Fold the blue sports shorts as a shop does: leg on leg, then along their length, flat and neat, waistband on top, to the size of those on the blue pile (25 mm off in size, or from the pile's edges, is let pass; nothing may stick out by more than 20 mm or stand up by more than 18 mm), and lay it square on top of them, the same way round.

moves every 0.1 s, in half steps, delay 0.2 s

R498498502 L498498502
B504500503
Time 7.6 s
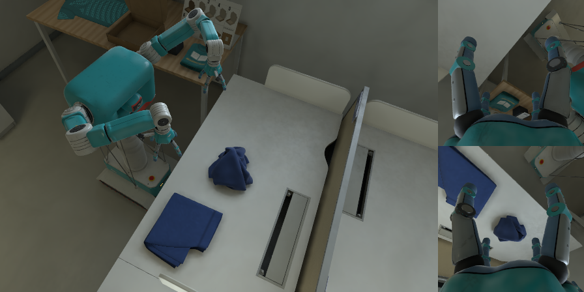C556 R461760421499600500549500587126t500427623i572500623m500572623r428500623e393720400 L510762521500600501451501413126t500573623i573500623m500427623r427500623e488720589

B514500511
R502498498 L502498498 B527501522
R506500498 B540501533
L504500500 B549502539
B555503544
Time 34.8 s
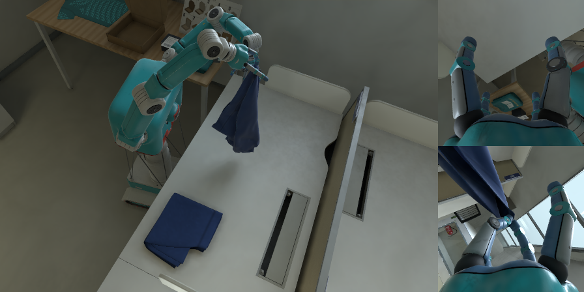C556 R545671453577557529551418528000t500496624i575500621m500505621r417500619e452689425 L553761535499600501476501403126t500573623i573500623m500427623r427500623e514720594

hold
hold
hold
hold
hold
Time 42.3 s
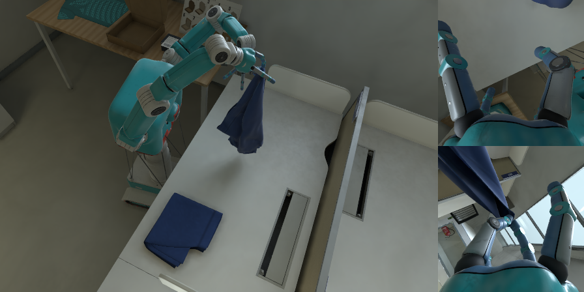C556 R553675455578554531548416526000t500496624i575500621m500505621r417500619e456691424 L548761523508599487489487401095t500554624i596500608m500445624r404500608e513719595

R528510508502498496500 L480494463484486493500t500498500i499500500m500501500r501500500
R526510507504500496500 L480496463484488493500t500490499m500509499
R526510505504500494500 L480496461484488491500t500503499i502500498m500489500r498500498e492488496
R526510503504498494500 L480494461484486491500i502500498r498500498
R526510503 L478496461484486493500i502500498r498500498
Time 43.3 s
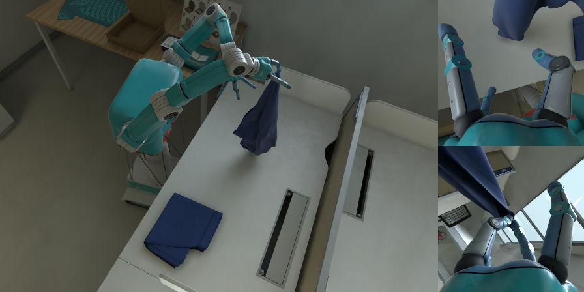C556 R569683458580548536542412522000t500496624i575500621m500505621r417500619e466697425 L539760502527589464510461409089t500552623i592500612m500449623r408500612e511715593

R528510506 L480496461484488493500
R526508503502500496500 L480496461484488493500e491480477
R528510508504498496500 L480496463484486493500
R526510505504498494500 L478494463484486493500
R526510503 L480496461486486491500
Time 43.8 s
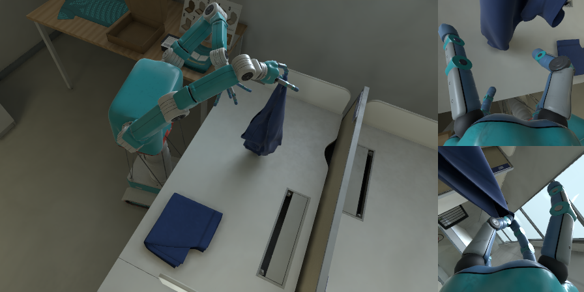C556 R578687460581543539538410520000t500496624i575500621m500505621r417500619e474703428 L534759490540580456519445418090t500552623i592500612m500449623r408500612e509710586

R524510505502500496500 L482496465486486491500
R522508507504498496500 L484496469486488493500
R516504505 L485496475490492495500
R512500503502500498500 L489496483494494498500
L492496494496498498500
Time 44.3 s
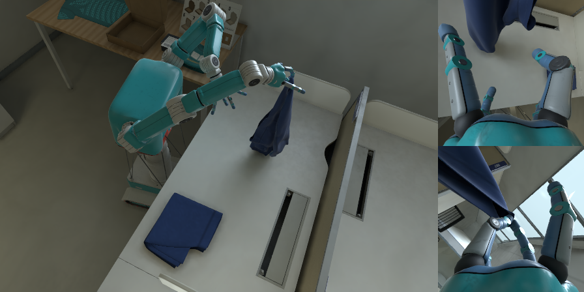C556 R584691461582540541536408518000t500496624i575500621m500505621r417500619e479707430 L530759481549572452523435427090t500552623i592500612m500449623r408500612e508706579

R498496502
L498496500
hold
hold
hold
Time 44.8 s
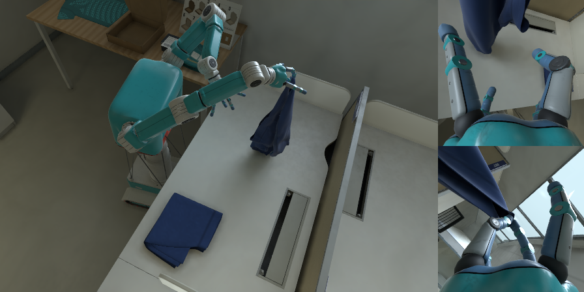C556 R585691461582539541535408517000t500496624i575500621m500505621r417500619e481710431 L530758480551571451524433429090t500552623i592500612m500449623r408500612e507705577

hold
hold
hold
L496496502
L496494502
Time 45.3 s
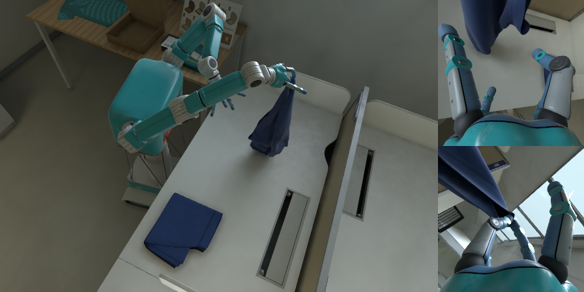C556 R585691461582539541535408517000t500496624i575500621m500505621r417500619e481710431 L530759480551571451524434429090t500552623i592500612m500449623r408500612e508705577

hold
hold
hold
hold
hold
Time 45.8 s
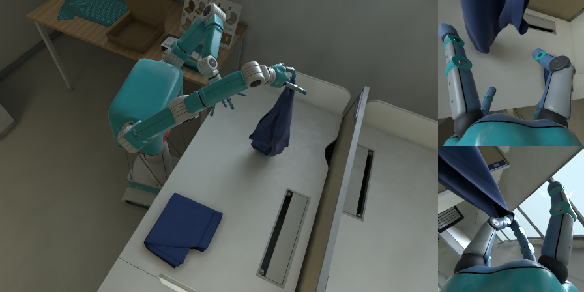C556 R585691461582539541535408517000t500496624i575500621m500505621r417500619e481710431 L530758480551571451524434429090t500552623i592500612m500449623r408500612e507705577

hold
hold
hold
hold
hold
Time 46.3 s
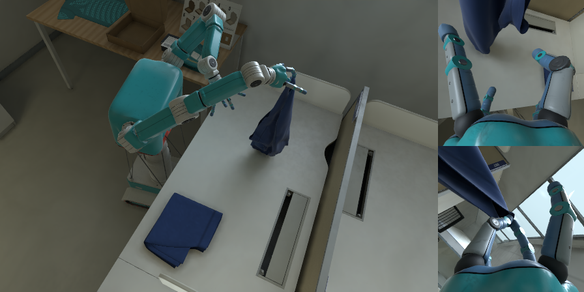C556 R585691461582539541535408517000t500496624i575500621m500505621r417500619e481710431 L530758480551571451524434429090t500552623i592500612m500449623r408500612e507705577

hold
hold
hold
hold
hold
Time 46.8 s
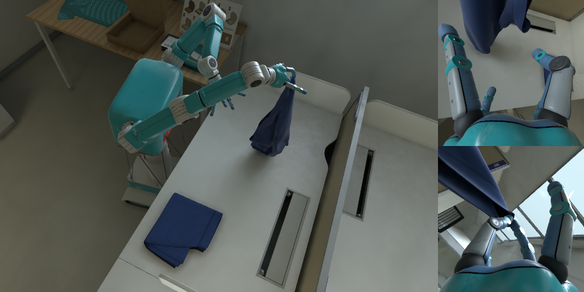C556 R585691461582539541535408517000t500496624i575500621m500505621r417500619e481710431 L530758480551571451524434429090t500552623i592500612m500449623r408500612e507705577

hold
hold
hold
hold
hold
hold
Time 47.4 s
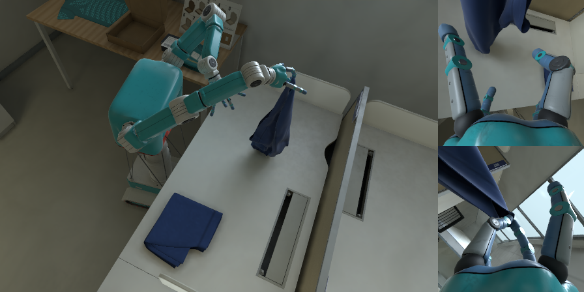C556 R585691461582539541535408517000t500496624i575500621m500505621r417500619e481710431 L530758480551571451524434429090t500552623i592500612m500449623r408500612e507705577

hold
hold
hold
hold
hold
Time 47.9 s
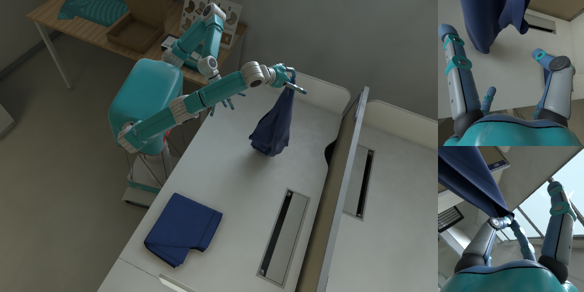C556 R585691461582539541535408517000t500496624i575500621m500505621r417500619e481710431 L530758480551571451524434429090t500552623i592500612m500449623r408500612e507705577

hold
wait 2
L498500496502498496500t500498500m500502500
L500502492505498490500t500489500m500511500
L503504486505500484500t500489500m500512500
L505508482507500482500t500491500m500512500
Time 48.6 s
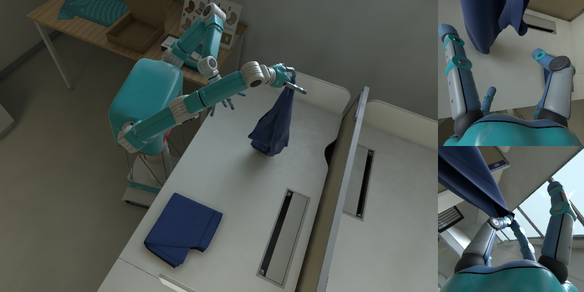C556 R585691461582539541535408517000t500496624i575500621m500505621r417500619e481710431 L530759479553570452523434429087t500551623i592500612m500450623r408500612e507704575

L507510480509500478500m500505500
L509510476509500474500t500496500m500504500
L509510476509498474500t500492498i503500497m500512497r497500497e489488445
L509512476509498474500t500498500i504500496m500502500r496500496
L509512476511500475500
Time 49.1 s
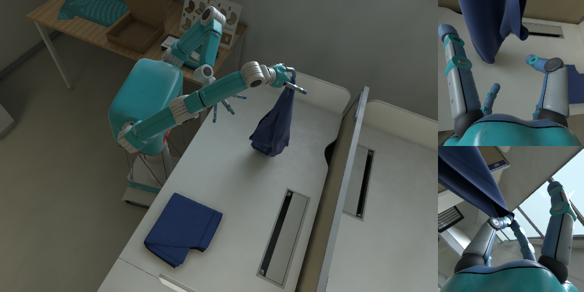C556 R585691461582539541535408517000t500496624i575500621m500505621r417500619e481710431 L532761474564563456511436424064t500539623i592500612m500462623r408500612e507703565

L511512477511500475500
L511512477509498474500
L511512477509498474500
L513514477509500474500
L513514477509500474500
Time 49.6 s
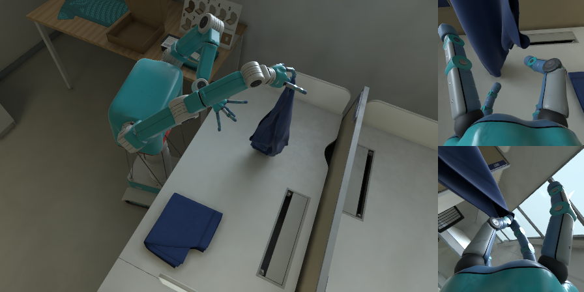C556 R586691461582539541535408517000t500496624i575500621m500505621r417500619e481709431 L536765468578550463498443418059t500537623i592500612m500464623r408500612e504702550

L515514477509498476500
L515514475509500476500
L515516477511500475500e485518443
L515516477511498475500
L513514477509498476500
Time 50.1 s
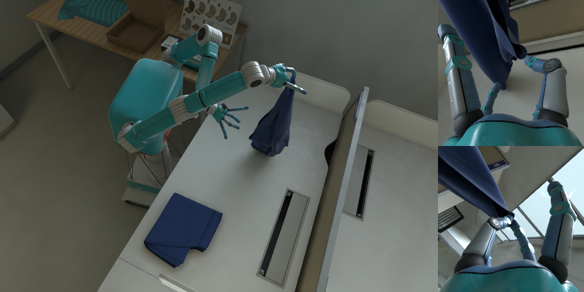C556 R585691461583539541535408517000t500496624i575500621m500505621r417500619e481709431 L542770460589532468485454412060t500537623i592500612m500464623r408500612e502707532

L513512481507500480500
L511508487505500484500
L507506490505500488500
hold
L500498500500500498500
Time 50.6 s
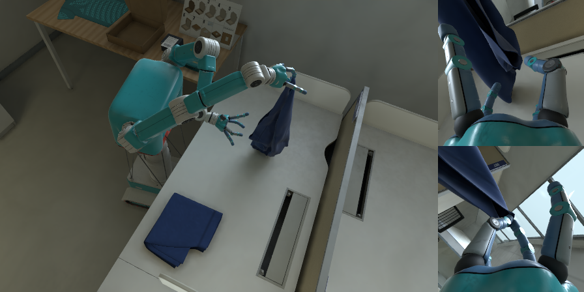C556 R586691461582539541535408517000t500496624i575500621m500505621r417500619e481710431 L546774455594517470478465409060t500537623i592500612m500464623r408500612e500713522

hold
hold
hold
hold
Le510506503
Le524514509
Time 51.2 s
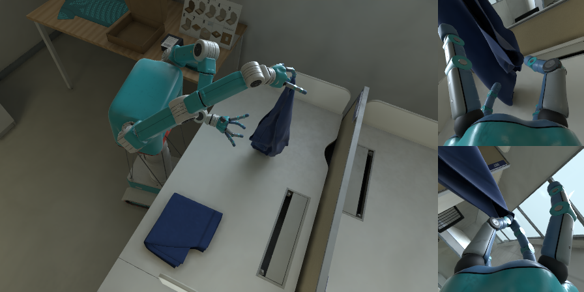C556 R585691461582539541535408517000t500496624i575500621m500505621r417500619e481709431 L546774455594516470477466409060t500537623i592500612m500464623r408500612e500713521

L498498500e531520514
L502498498e528520510
L504498494
L509498490
L513502485
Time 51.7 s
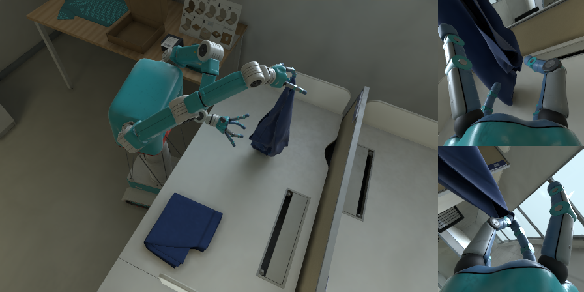C556 R586691461582539541536408517000t500496624i575500621m500505621r417500619e481709431 L547774455594516470477466409060t500537623i592500612m500464623r408500612e506716524

L519502483
L523504481
L527502483
L529504486
L527504489e524528503
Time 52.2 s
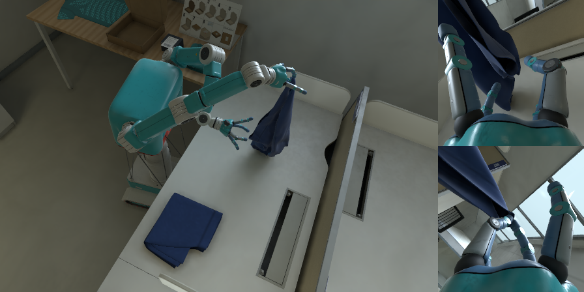C556 R586691461582539541535408517000t500496624i575500621m500505621r417500619e481709431 L552775450594516470477466409060t500537623i592500612m500464623r408500612e507720522

L525504491e528530508
L522502495
L516498497
R496494500 L508498498
hold
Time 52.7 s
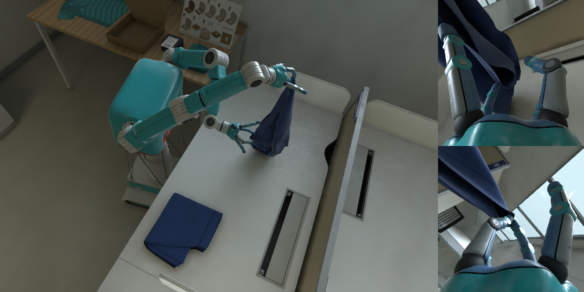C556 R586691461582539541535408517000t500496624i575500621m500505621r417500619e481709431 L560777447594516470477466409060t500537623i592500612m500464623r408500612e512726522

hold
hold
hold
hold
hold
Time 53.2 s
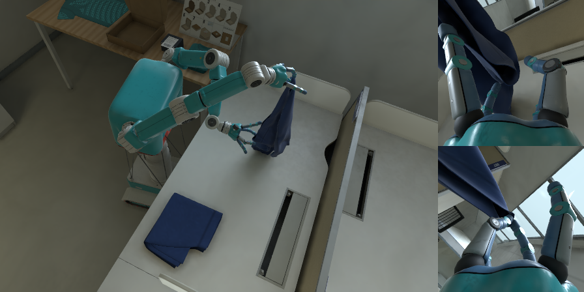C556 R586691461582539541535408517000t500496624i575500621m500505621r417500619e481710431 L561777447594516470477466409060t500537623i592500612m500464623r408500612e513726522

hold
hold
Lt500498500m500502500
Lt500494500m500505500
Lm500505500
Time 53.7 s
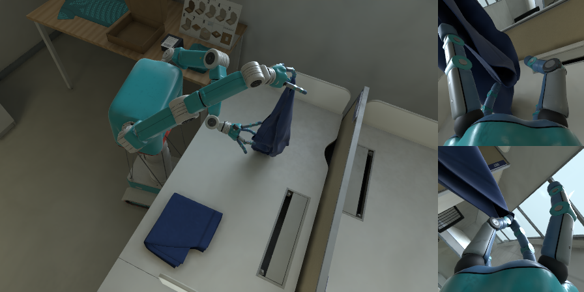C556 R586691461582539541535408517000t500496624i575500621m500505621r417500619e481710431 L561777447594516470477466409059t500537623i592500612m500464623r408500612e513726522

Lt500494500m500505500
Lt500494500m500505500
Lt500494500m500505500
Lt500494500m500505500
Lt500494500m500505500
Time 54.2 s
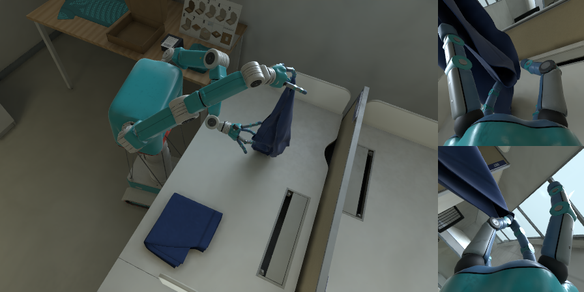C556 R586691461582539541535408517000t500496624i575500621m500505621r417500619e481710431 L561777447594516470477466409045t500529623i592500612m500470623r408500612e513726522

Lt500494500m500505500
Lt500494500m500505500
Lt500494500m500505500
Lt500494500m500506500
Lt500494500m500506500
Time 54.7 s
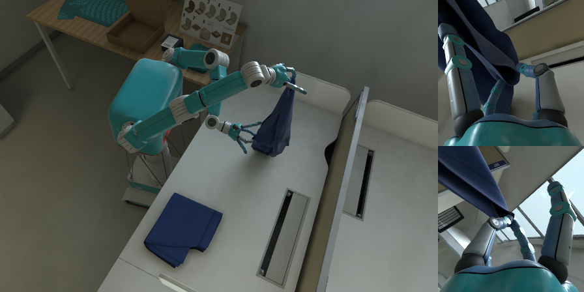C556 R586691461582539541535408517000t500496624i575500621m500505621r417500619e481710431 L561777447594516470477466409029t500519623i592500612m500477623r408500612e513726522

Lt500494500m500506500
Lt500494500m500506500
Lt500494500m500506500
Lt500494499m500506499
Lt500494499m500507499
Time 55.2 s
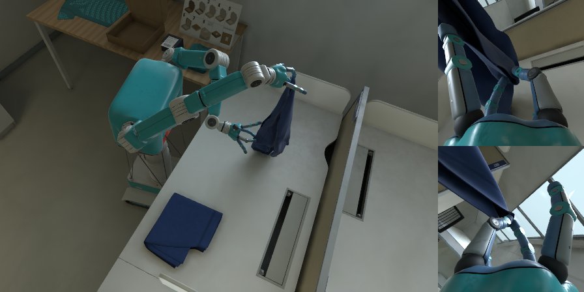C556 R586691461582539541535408517000t500496624i575500621m500505621r417500619e481710431 L561777447594516470477466409010t500509624i592500612m500486624r408500612e513726522

Lt500494500m500506500
Lt500495500m500506500
Lt500494499m500508499
Lm500511500
Lt500487493i503500497m500520491r497500497
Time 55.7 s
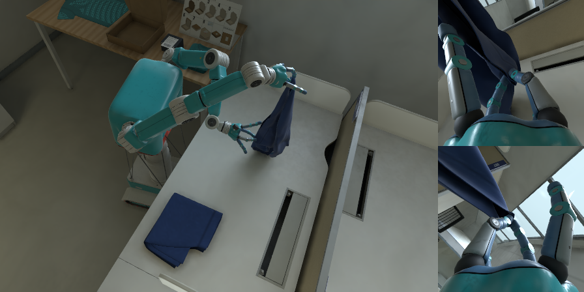C556 R586691461582539541535408517000t500496624i575500621m500505621r417500619e481710431 L561777447594516470477466409001t500504625i592500612m500490626r408500612e513726522

Lt500474481i501500499m500536470r499500499
Lt500465468i498500501m500545447r502500501
Lt500465467i496500503m500546445r504500503
Lt500467469i496500503m500546447r504500503
Li498500502
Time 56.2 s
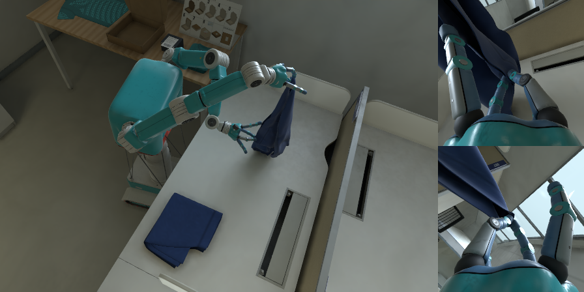C556 R586691461582539541535408517000t500496624i575500621m500505621r417500619e481710431 L561777447594516470477466409000t500501624i589500614m500491626r411500614e513726522

Lr501500500
L498498500i499500500
hold
Li498500501r498500499
Li495500503
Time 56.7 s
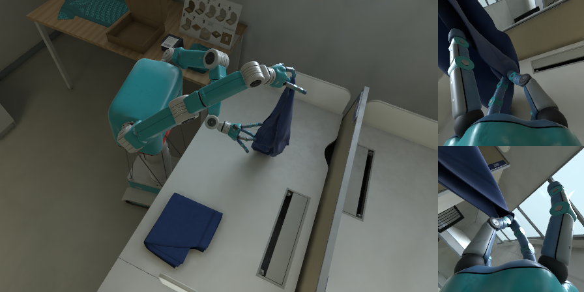C556 R585691461583539541535408517000t500496624i575500621m500505621r417500619e481710431 L561777447594516470477466409000t500500623i585500617m500491626r417500619e513726522

Li494500503
Li496500502
Li497500501
Li497500501
Li497500501
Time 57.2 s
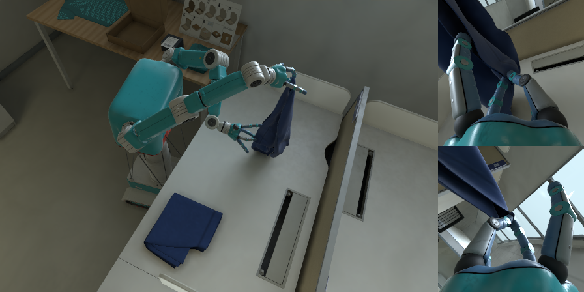C556 R586691461582539541535408517000t500496624i575500621m500505621r417500619e481710431 L561778447594516470477466409000t500500623i579500620m500491626r416500618e513726522

hold
hold
hold
hold
R498498494498502498500 L496496504504502500500
R501500488496502498500 L494494508506504502500
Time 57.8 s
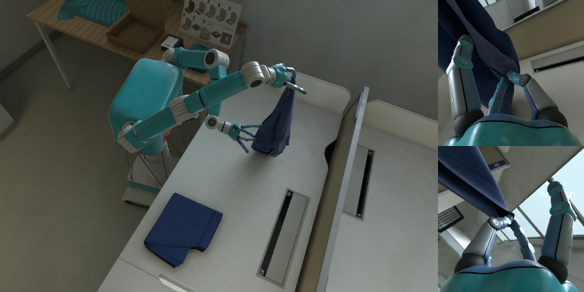C556 R586691461582539541535408517000t500496624i575500621m500505621r417500619e481710431 L561777447594516470477466409000t500500623i576500621m500491627r415500618e513726522

R501500480496504498500 L493492512510508505500
R501504476494506500500 L491490518512510505500
R502506470492506498500 L489488523514512505500
R504506468492508498500 L487484525516514505500
R504506466492508498500 L486482527518514507500
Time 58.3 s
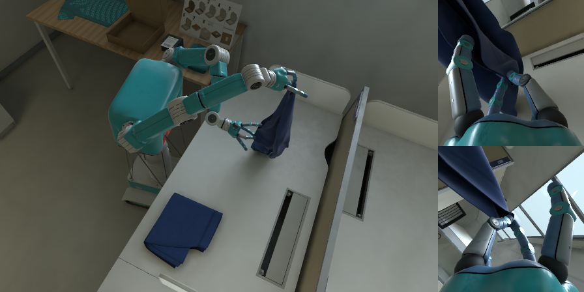C556 R587693457584540537535408519000t500496624i575500621m500505621r417500619e480708428 L560777450592521466473471408000t500500623i576500621m500491626r415500618e513723527

R506508468490508497500 L488482531518514507500
R504508466490508497500 L486480531516514507500
R504506466492508498500 L486478535516512507500
R504506468492508498500 L486474541516512505500e485462553
R504508468492508498500 L483470545516512505500
